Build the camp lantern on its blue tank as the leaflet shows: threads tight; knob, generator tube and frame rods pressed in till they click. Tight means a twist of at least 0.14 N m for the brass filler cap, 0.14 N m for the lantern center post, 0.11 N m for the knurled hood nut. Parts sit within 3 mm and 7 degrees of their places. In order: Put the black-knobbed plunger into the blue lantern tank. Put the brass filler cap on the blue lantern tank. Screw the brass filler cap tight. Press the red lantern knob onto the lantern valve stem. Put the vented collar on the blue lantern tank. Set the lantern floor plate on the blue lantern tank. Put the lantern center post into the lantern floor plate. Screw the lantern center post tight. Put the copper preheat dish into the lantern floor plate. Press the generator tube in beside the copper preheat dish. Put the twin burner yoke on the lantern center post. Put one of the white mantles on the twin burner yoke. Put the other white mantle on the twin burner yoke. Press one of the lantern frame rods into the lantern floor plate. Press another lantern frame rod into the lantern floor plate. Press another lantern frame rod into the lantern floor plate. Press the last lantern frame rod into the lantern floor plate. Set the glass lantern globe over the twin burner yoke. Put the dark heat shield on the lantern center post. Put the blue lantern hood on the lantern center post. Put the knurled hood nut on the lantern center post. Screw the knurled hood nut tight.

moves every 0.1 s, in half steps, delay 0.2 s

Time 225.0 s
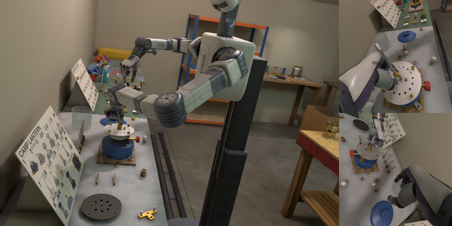C520 R457603646500600500440500420027t515518624i515576625m506544575r490540567l479539560e524556728 L459637576531594515550498413001t515465624i516441626m507456566r490460559l479460553e509583487

L497498503500548500500t505466483m500499498r500499499l500499499
L497498501500524500500
hold
Lr499499499
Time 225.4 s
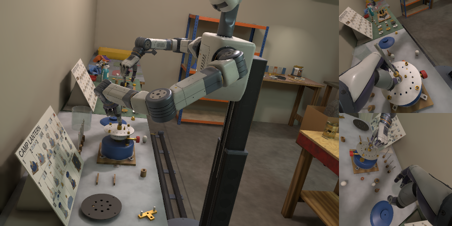C520 R457604646500600500440500420027t515518624i515576625m506544575r490540567l479539560e524556728 L459637577535594504516499401002t516465624i516442626m507455563r490459557l478459551e503583495

hold
L497498501500512500500
L499498504498536499500
L499498504498554499500t504468485i507533483r500499499
L498498506500562500500t504467484i507533482
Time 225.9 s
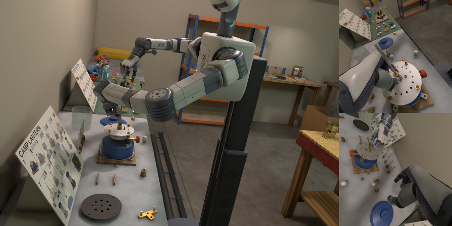C520 R457603646500600500440500420027t515518624i515576625m506544575r490540567l479539560e524556728 L459637576535594503510499401002t516465624i516442626m507455563r490458556l478459551e501583499

L499498504500552500500t504466483i507535481
L499498502500530500500
L499498502
Le496490501
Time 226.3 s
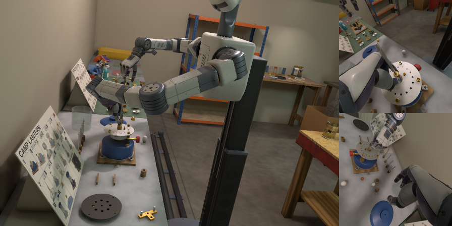C520 R457604646500600500440500420027t515518624i515576625m506544575r490540567l479539560e524556728 L459637577533594489472499404002t516465624i516442626m507455563r490457556l478459551e495582509

hold
Lt503468485i506532483
Lt504466483i507535480
L499498502500512500500t503472488i505529486m500500499l500499499
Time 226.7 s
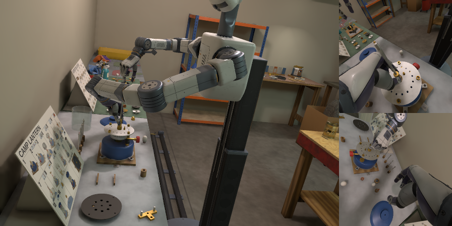C520 R457603646500600500440500420027t515518624i515576625m506544575r490540567l479539560e524556728 L459637577533594489471499404002t515465624i516442626m507455563r490457556l478459551e495580509

L499498504500536500500t504470486i506530484
L501498504500554500500t504467484i507533482
L501498504500562500500t504470486i506531484
L501498504498552499500t504467484i507533482
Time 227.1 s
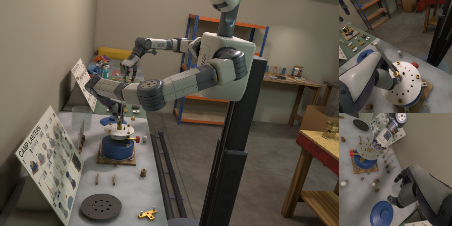C520 R457603646500600500440500420027t515518624i515576625m506544575r490540567l479539560e524556728 L459637577531594484456499410002t516465624i516442626m507455562r490457555l478458550e492579517

L501498504497528501500t504465483i507535481
L499498502499510502500
hold
hold
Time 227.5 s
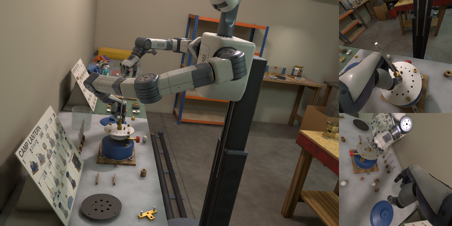C520 R457604646500600500440500420027t515518624i515576625m506544575r490540567l479539560e524556728 L459637577525594475432499426002t516465624i516442626m507455562r490457555l478458550e490578524

L501498503500518500500t503468485i506532483
L501498503500536500500t502473489i505527487
L501498504498546499500t502475490i504526488
L503498505498544499500t502473489i505528487
